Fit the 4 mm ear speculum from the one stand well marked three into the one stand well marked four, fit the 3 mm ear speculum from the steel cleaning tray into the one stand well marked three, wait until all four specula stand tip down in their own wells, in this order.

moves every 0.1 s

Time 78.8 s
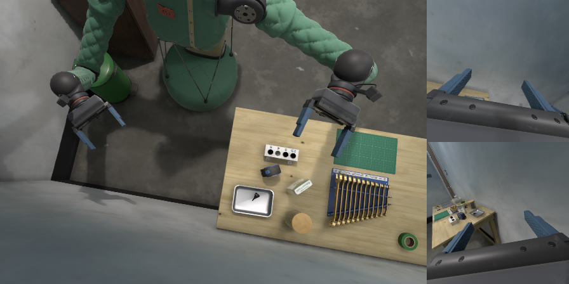C582 R413694280564511424423497436110e338792380 L561649268457510410412472539110e646742363

R499499501500500500460 L499498502500500500460
R506500501500500500460 L498499500501499501460
R518501501501500501460 L498501497503496504460
R530503500502499502460 L497503494505493507460
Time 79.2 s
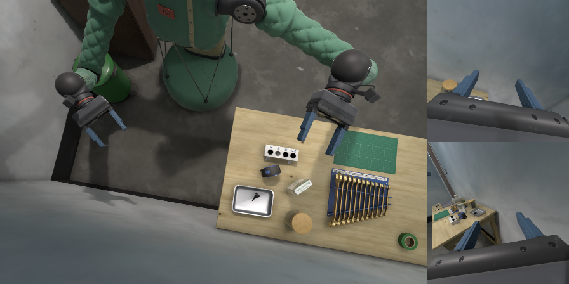C582 R419695280564513424424497436067e340792378 L560650267460511409412467534070e647740363

R538504500502499502460 L496503493507492509460
R544505500503499503471 L495504491508491510469
R548506500504499503500 L495504491508490510500
R551506500504499503500 L495505490509489511500
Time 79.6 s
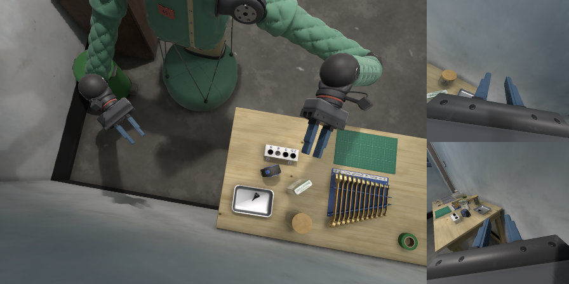C582 R439698279564519426425497434030e349792367 L559652262472518406415451517031e649732361

R551506500504498504500 L494505490510489511500
R550506500504498504500e535498471 L494505490510489511500
R550506500504499503500 L494504490509489511500
R550506500504499503500 L495504490509490511500
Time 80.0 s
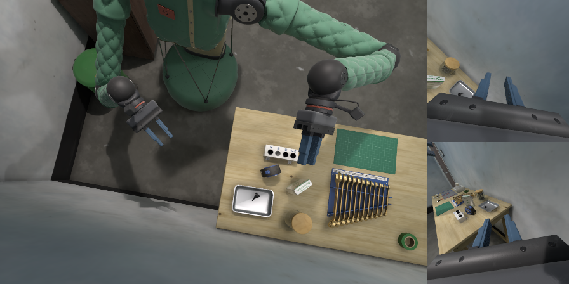C582 R462702278564527428426497433030e365791355 L556655256483528405423436495031e654714359

R550506500504498504500 L495504490509490511500
R550506500504498504500 L494505490509489511500
R551506500504499503500 L494505490509489511500
R550506500504499503500 L495504490509489512500
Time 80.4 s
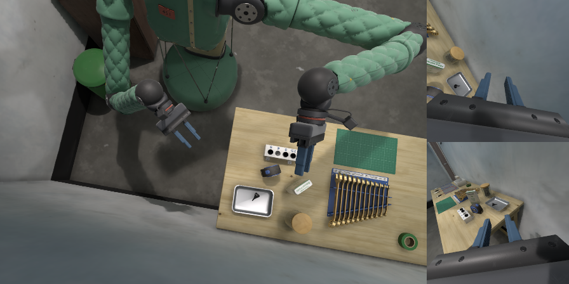C582 R484705277564535432428498431030e380788344 L555658251493539408438426474031e657687362

R549507501504498504500e539494483 L495504490509490512500
R550507500504498504500 L494504490509490511500
R549507500504499503500 L495505490510490511500
R550507499504499503500 L495505489510489511500
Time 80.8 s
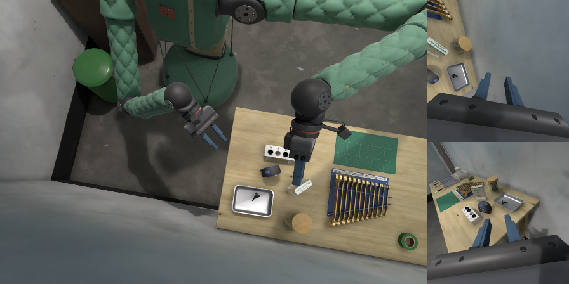C582 R507709277563542435429498429030e397785337 L553661246500551414458422454031e654657365

R549507499503499503500 L494504489509490511500
R549507500503498503500 L494504490509490511500
R550507501504498503500e517474476 L495504490509490511500
R551507500504499503500e501455463 L494504490509489512500
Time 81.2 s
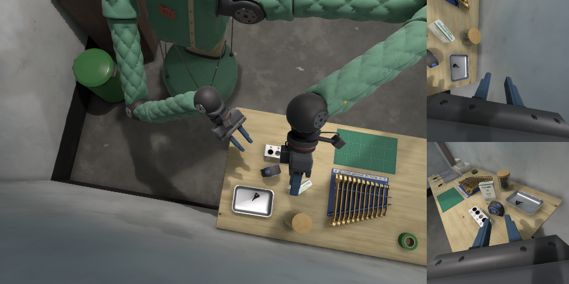C582 R530713276562549439431499428030e409777329 L551664240503563422480424438031e647640362

R548507499504499503500e499451463 L494504489509489511500
R548508499504498503500e507452468 L495504489509490511500
R547509500504498503500e508449469 L495505490509490511500
R544509500503498503500e508446470 L496504491508490511500
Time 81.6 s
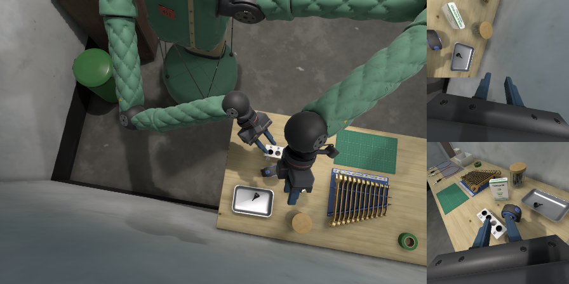C582 R551718275561556443432499427030e411755314 L549667235504574433503433426031e641630357

R538508499503499503500e512455478 L496503491508491510500
R532508499503499502500e515467486 L496503492507492509500
R525508500502499501500e512472489 L496502494505494507500
R518508500e509482493 L497501496504495505500
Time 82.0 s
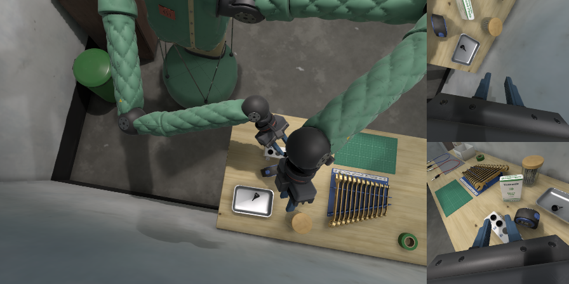C582 R565722274559559446433499426030e416739306 L547669231501581441520442421031e637626353

R511507499501499500500e507495498 L498500498503496504500
R505505500 L498499499502498503500
hold
hold
R499498501
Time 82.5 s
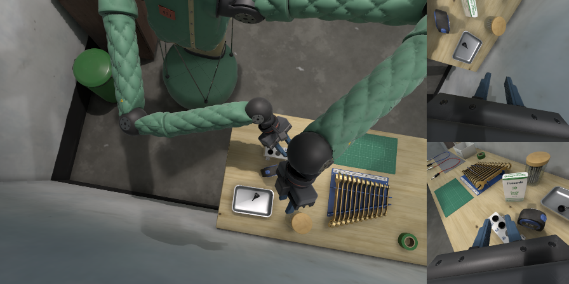C582 R567725273560560447433500425030e417737306 L547669230500582443524445420031e636626352

hold
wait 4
R499497502 L498497502
L498496503
R499497502
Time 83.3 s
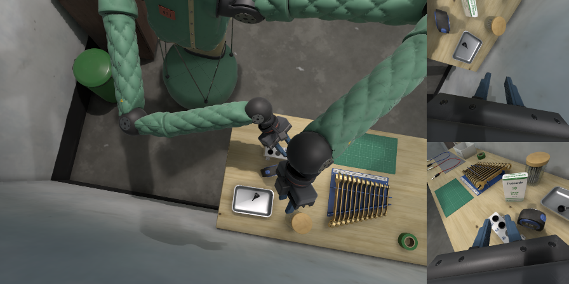C582 R567724273560560447433500425030e417737305 L547669231500582443524445420031e635625352

hold
hold
R501504499
R503510498
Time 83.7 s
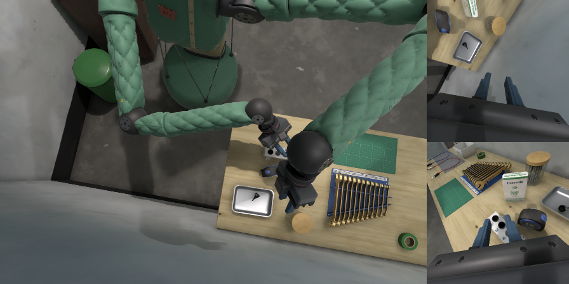C582 R567726273560560447433500425030e417737306 L547669231500582443524445420031e635625352

R503513497
R503513496
R503513497
R503512498
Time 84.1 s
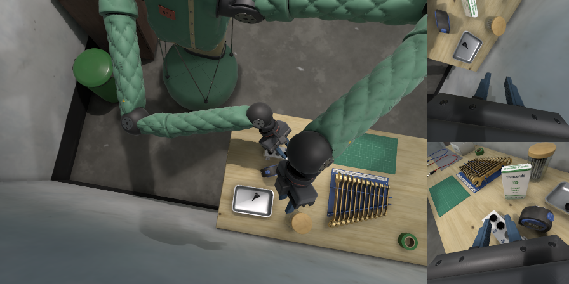C582 R569732271560560447433500425030e418741307 L547669231500582443524445420031e635625352

R502511498
R501509499500500501500
R500507500
R500505500
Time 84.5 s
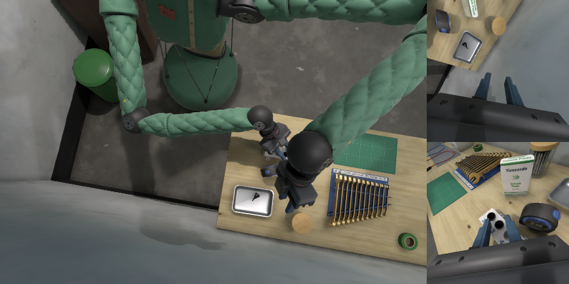C582 R570737270559561447433500425030e418742308 L547669231500582443524445420031e635625352

R500504501
R500502501
R499500501
hold
R499498502500500500487
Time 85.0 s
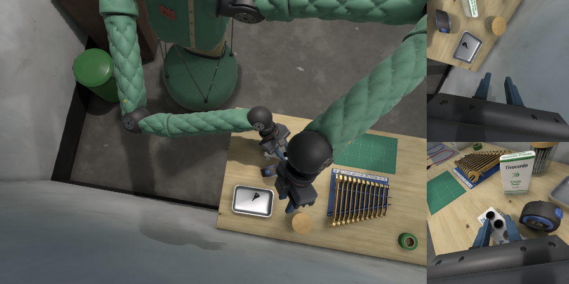C582 R570738270559561447433500425030e418743308 L547669231500582443524445420031e635625352

hold
R500498501
hold
hold
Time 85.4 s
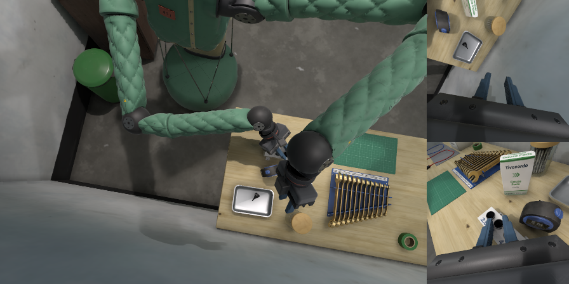C582 R570738270559561447433500425021e418743308 L547669231500582443524445420031e635625352

hold
R499491501
R499483501
R499476502
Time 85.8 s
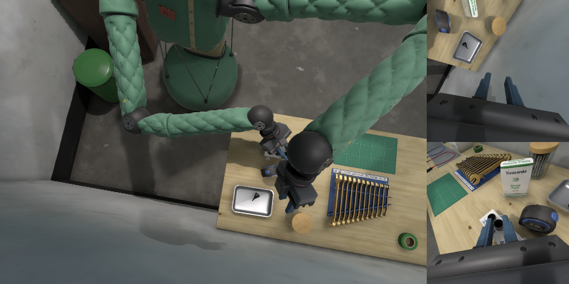C582 R570734270559561447433500425021e418742307 L547669231500582443524445420031e635625352

R497473502
R489479503
R482489504
R482497503
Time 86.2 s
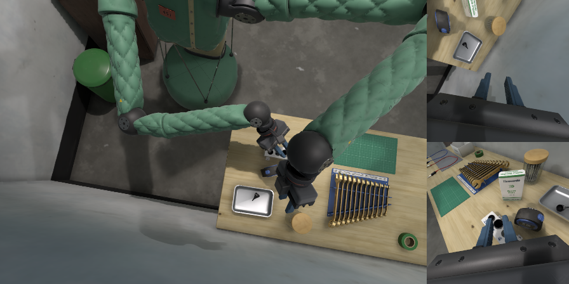C582 R565727271559561447433500425021e416738306 L547669231500582443524445420031e635625352

R487502502
R494502502
hold
hold
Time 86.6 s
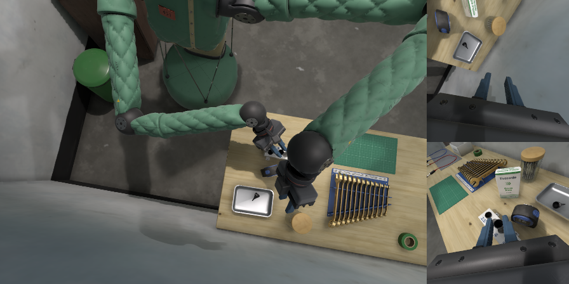C582 R562728271559561447433500425021e413739306 L547669231500582443524445420031e636626352

hold
hold
R499505501
R499512501
R499516501
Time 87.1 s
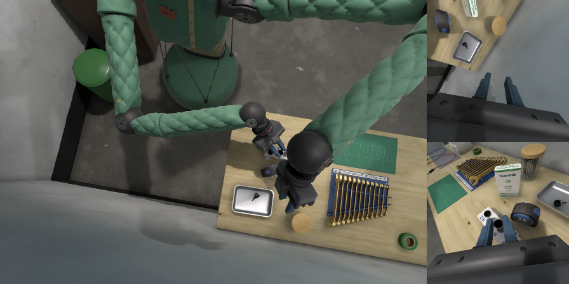C582 R562731271559561447433500425021e412741307 L547669231500582443524445420031e635625352

R499515501
R499513502
R499511502
R499505501
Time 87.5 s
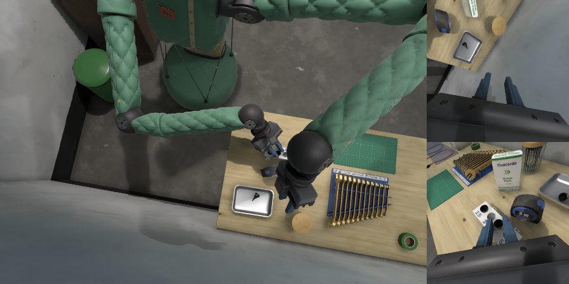C582 R562738271559561447433500425021e411745308 L547669231500582443524445420031e635625352

R499500501
hold
hold
R500498501499500500515
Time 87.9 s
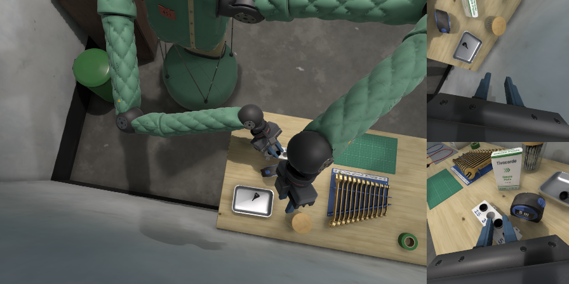C582 R562738271559561447433500425020e411745309 L547669231500582443524445420031e636625352

R500498501499500500510
hold
hold
hold
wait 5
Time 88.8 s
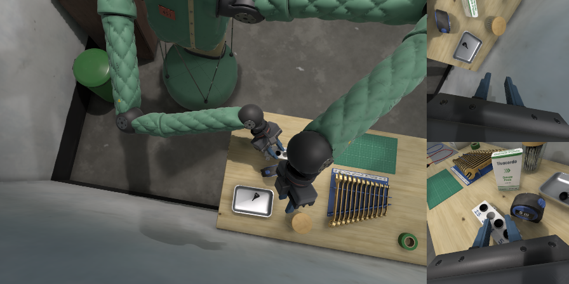C582 R562738271559560447433499425030e411745309 L547669231500582443524445420031e635625352

R497489501500500499500 L498508502501498502500
R493479501 L497518502503496504500
R482476502499500499500 L497527502505494507500
R469477503498501498500 L497533502507492509500
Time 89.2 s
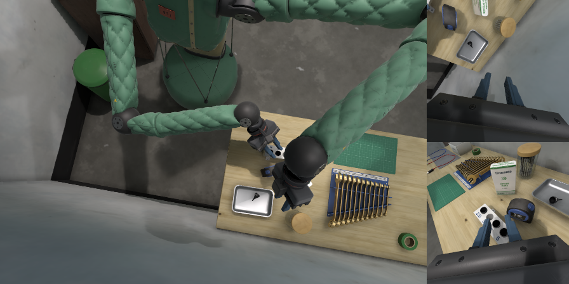C582 R557731272560559446433500426030e408743308 L546679231497585448534452419031e636627350

R459477503497501497500 L496538502508490511500
R453477503496501496500 L495543502508489512500
R451481503496501496500e456502507 L496543503508490512500
R450482503496502497500e454501508 L497544503509490512500e504522485
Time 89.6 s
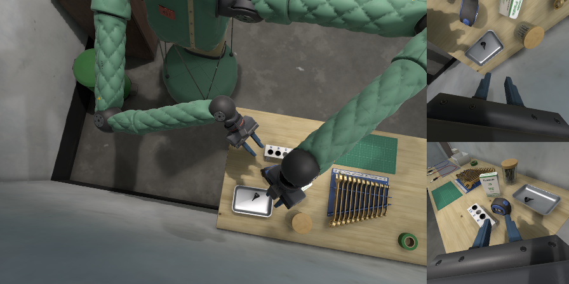C582 R536722273562552442432499427030e390743309 L544698231489590458553470421031e637634346

R451482504496502497500e455502510 L496544503509490512500
R451482503496501496500e455504513 L496545502509489512500
R451482503496501496500e456504515 L496543502508489512500
R451482503496501497500e456502516 L496543503508490512500
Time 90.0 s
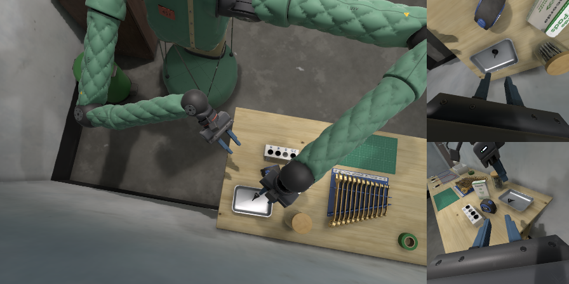C582 R514714274563545437430498429030e370744315 L543718232478592468569491429031e639642341

R458485504497501497500e462500515 L497537503507491511500
R463486503497501498500 L497533501506492510500
R469488502498501498500 L497528501505493508500
R475490502498500498500 L498523500504495506500
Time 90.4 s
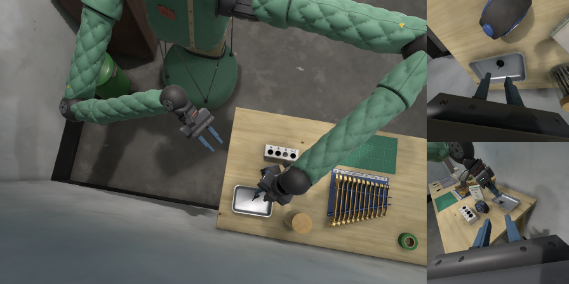C582 R500709275564541435429498429030e355743321 L542733232470591473577507437031e640649338

R486494502499500499500 L498517500503497504500
L498511500502498503500
L499505501
hold
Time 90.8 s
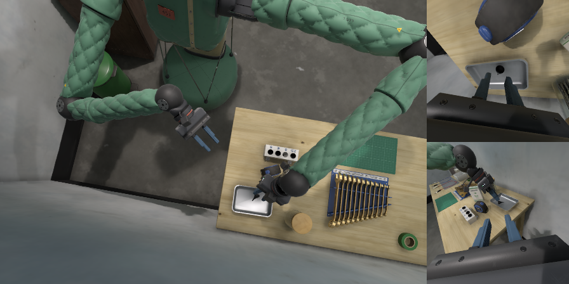C582 R497708275564540435429498429030e352744323 L541738231467591475579512439031e640651337

hold
hold
hold
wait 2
L498503500500498500500
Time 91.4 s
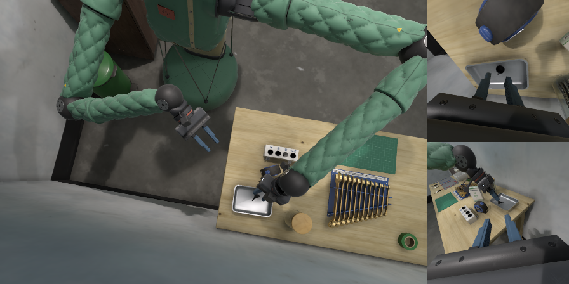C582 R497708275564540435429498430030e351744323 L541738231467591475579512439031e640651337

L497508499500496500500
L497510499499496499500
L499509499499497500500
L499507500500498500500
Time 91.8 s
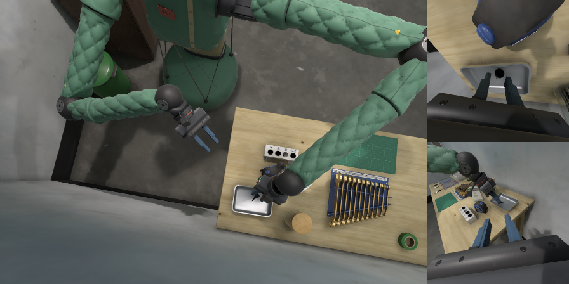C582 R497708275564540435429498430030e352744323 L540743230468591473582512444031e638650334

L500506501
L499503502
L500502502
hold
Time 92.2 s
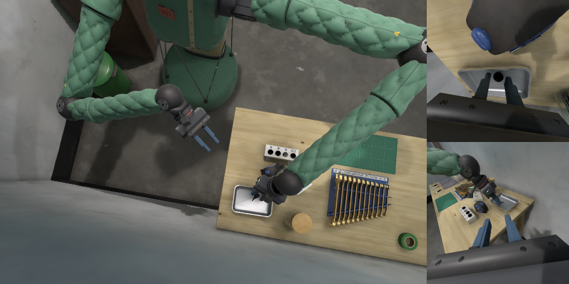C582 R497708275564540435429498429030e352743323 L540745230469591472582511444031e637650334

hold
L499498501500500500487
hold
hold
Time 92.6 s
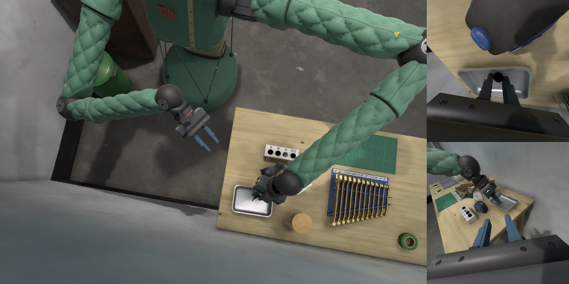C582 R497708275564540435429498430030e352744323 L540745230469591473582512444021e637650333

hold
hold
L500498501500500500496
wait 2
L499489502500501499507
L499479502500503498500
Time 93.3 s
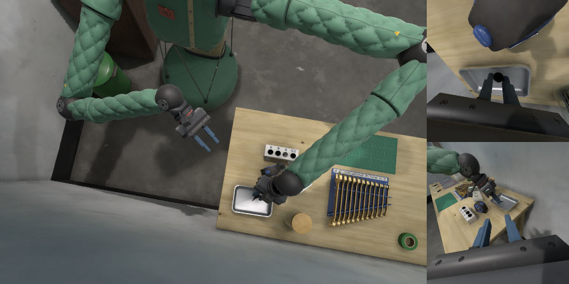C582 R497708275564540435429498429030e352744323 L540742230469591473581511443021e637650334

L500473503501507496500
L501473505501511494500
L504471508502514492500
L507471511502515491500
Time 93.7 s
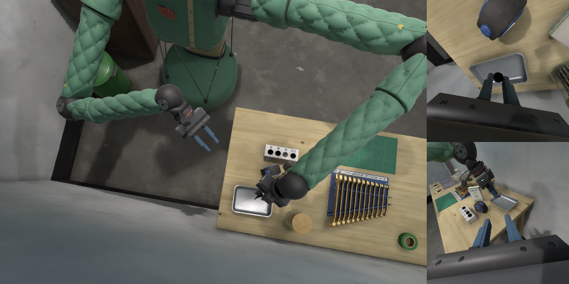C582 R497708275564540435429498430030e351744323 L542731232474594480571505430021e637646335

L510473515502516490500
L513477520502516490500
L516482523503516490500
L518487524503516490500
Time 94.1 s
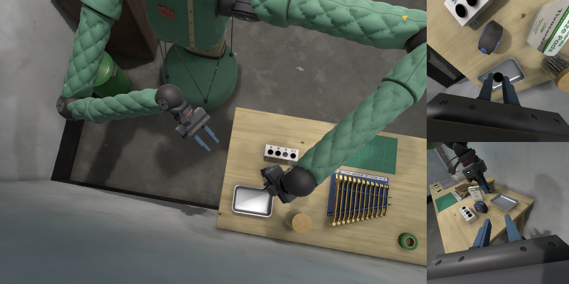C582 R497708275564540435429498429030e352744323 L548722241484598488552498415021e639644340

L519491525503516490500
L520494526502516490500e508509509
L520497527502516491500
L520499528503516490500
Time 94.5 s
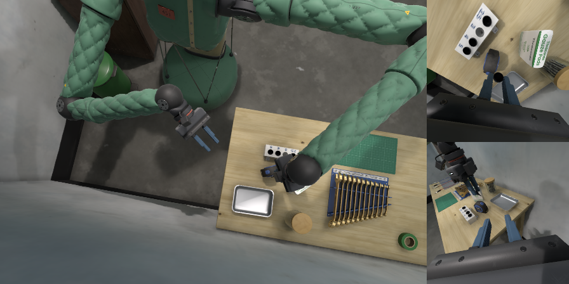C582 R497708275564540435429498429030e352744323 L557721251495600493530495405021e644649347

L520500527503516490500
L520502527502516490500
L520504526502515491500
L519505525503515491500
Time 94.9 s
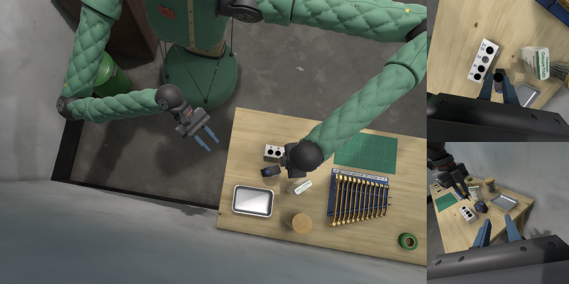C582 R497708275564540435429498429030e351744323 L566722263508600496505496400021e650657353

L517508522502514491500
L513509519502512492500
L510512515502510493500
L507512511501508495500
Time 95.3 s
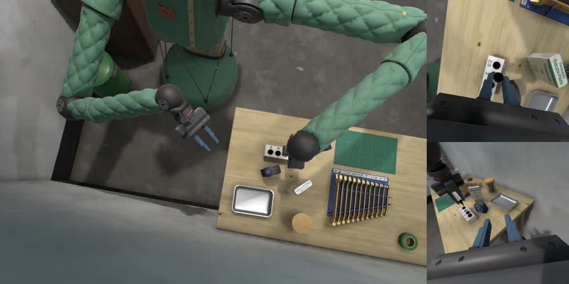C582 R497708275564540435429498429030e351744323 L571727269518598497488499401021e653665357

L505511507501506496500
L502510504500504498500
L500505503e499499498
Le498498497
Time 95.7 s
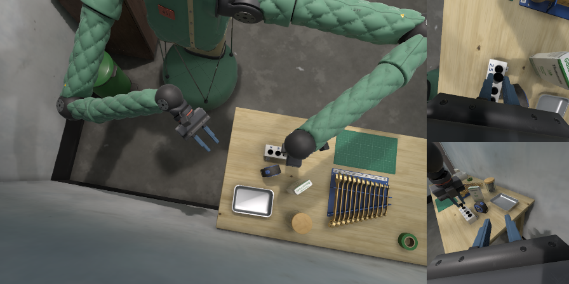C582 R497708275564540435429498429030e351744323 L572731271520598496483499402021e654669358

hold
L500498501
hold
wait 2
L499504500
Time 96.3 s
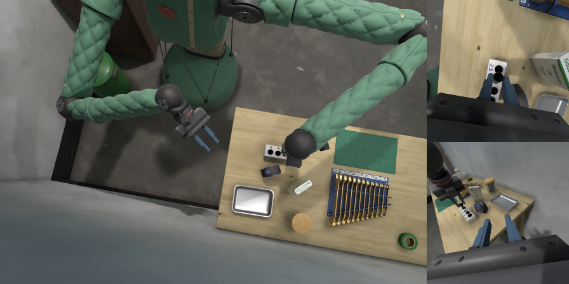C582 R497708275564540435429498430030e351744323 L572731270520598496483499402021e654669358

L499510499
L497512500501500499500
L496510502e495489491
L495504503500500500500e496494493
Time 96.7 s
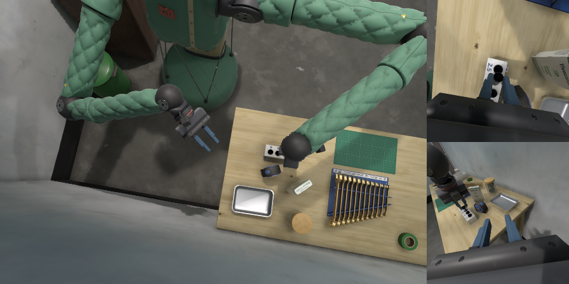C582 R497708275564540435429498430030e351744323 L571736270521598497483501401021e652665356

L494500504
L495498503
L496500502
L496502502
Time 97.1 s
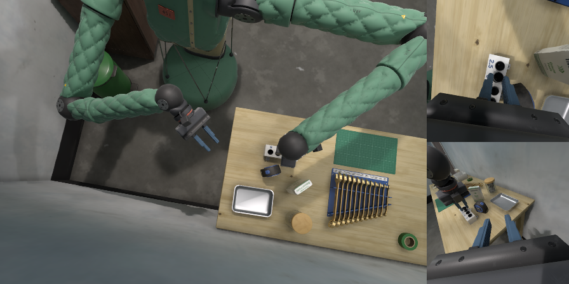C582 R497708275564540435429498430030e351744323 L569737271521598497483500401021e652664354

L496502502
L496503502
L497503503
L498502502
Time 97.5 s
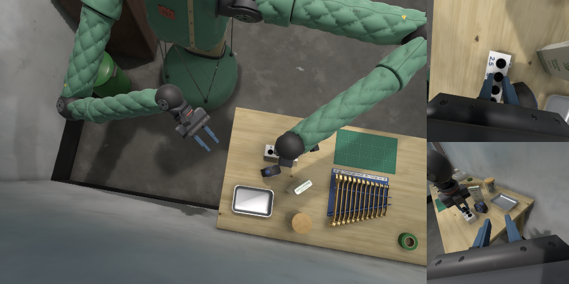C582 R497708275564540435429498430030e351744323 L568739271521598497483501401021e651662353

hold
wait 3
L500498502500500500515
L499498502500500500510
hold
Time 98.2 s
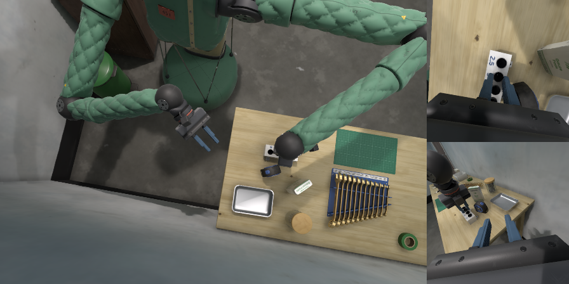C582 R497708275564540435429498430030e351744323 L568740271521598497483501401022e651662353

L500498501
hold
hold
L500493501499500500500
